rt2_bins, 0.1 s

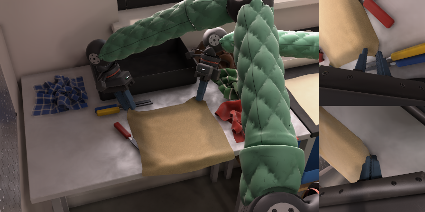R 727 279 23, -42 28 -87, 72 -48 -50, 2. L 682 530 41, -25 -39 -88, 49 74 -47, 22. Camera -356 519 943, 75 -7 -66, -9 -100 0

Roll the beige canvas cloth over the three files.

0 128 128 128 128 128 128 254 128 128 129 129 127 129 205
